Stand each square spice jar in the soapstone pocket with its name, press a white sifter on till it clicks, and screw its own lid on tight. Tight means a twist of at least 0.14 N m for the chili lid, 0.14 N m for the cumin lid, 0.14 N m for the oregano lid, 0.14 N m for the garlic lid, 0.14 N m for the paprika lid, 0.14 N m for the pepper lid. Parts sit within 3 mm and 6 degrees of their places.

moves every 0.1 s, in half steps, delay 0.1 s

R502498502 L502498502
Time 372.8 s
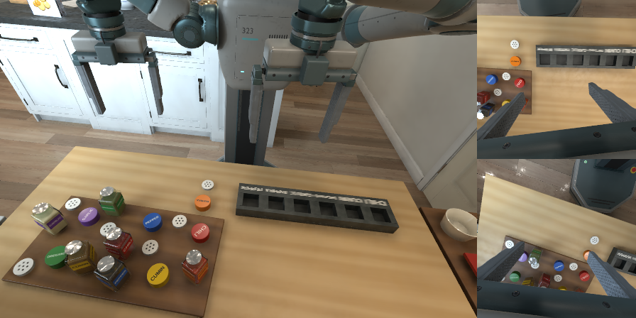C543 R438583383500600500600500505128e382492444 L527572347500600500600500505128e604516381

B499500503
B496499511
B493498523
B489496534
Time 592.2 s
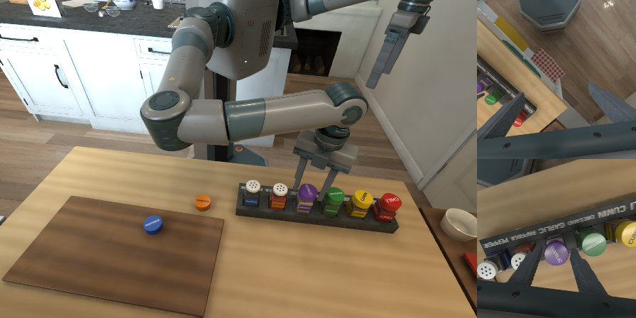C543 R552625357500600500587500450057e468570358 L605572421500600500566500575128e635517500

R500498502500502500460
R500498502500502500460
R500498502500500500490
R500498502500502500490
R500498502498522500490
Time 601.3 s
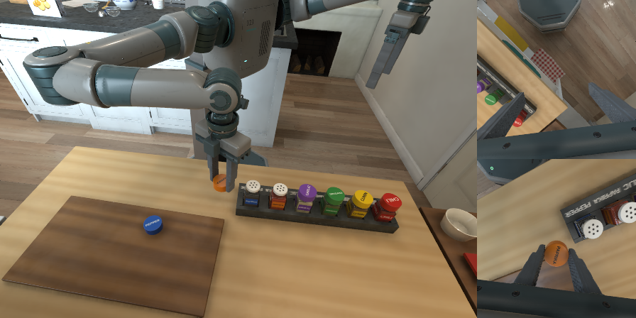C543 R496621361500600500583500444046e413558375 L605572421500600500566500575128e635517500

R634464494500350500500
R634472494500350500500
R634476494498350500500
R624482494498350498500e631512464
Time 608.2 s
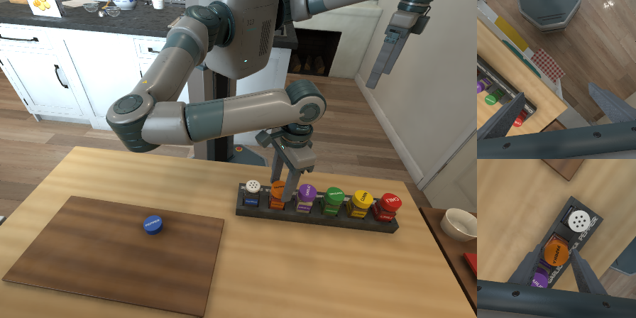C543 R534626359500600500468500595057e450574361 L605572421500600500566500575128e635516500

R500496502500448500500
R500496502500412500500
R500496502500382500500
R500496502500362500500
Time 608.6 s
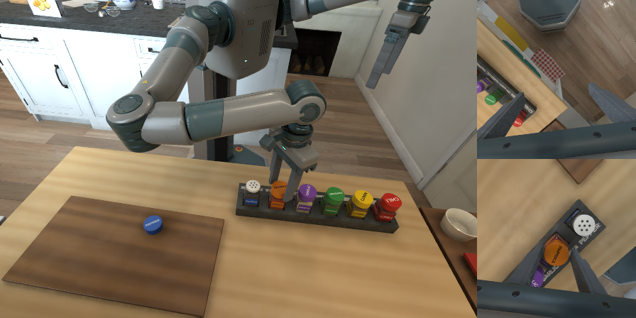C543 R534626359500600500447500585057e450574361 L605572421500600500566500575128e635516500

R500496502500354500500
R500498502500350500500e500492498
R500498502500348500500
R500498502500348500500
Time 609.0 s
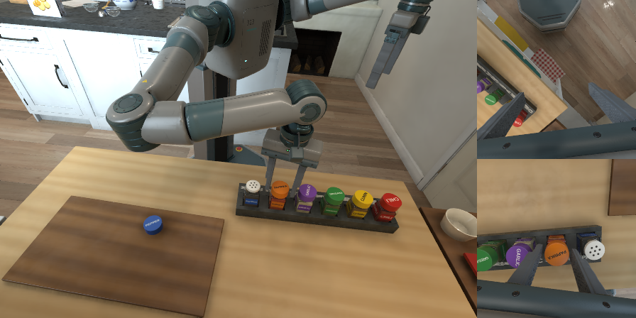C543 R534626359500600500403500524057e450573361 L605572421500600500566500575128e635516500

R500496504500348498500
R500498504500348498500
R498498504500348500500
R498498502500348500500
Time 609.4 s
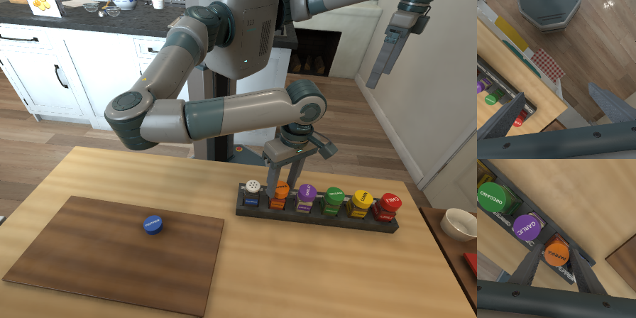C543 R534626359500600500418500443057e450572361 L605572421500600500566500575128e635517500

R500496502500348500500
R500496502500348500500e502490498
R500496502500348500500
R500498502500348500500
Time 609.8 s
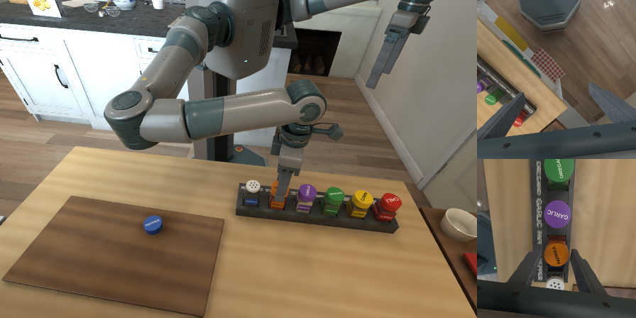C543 R534626359500600500487500401057e450572361 L605572421500600500566500575128e635517500

R500498504500350500500
R500498502500364500500
R500498502500384500500
R500498502500420500500
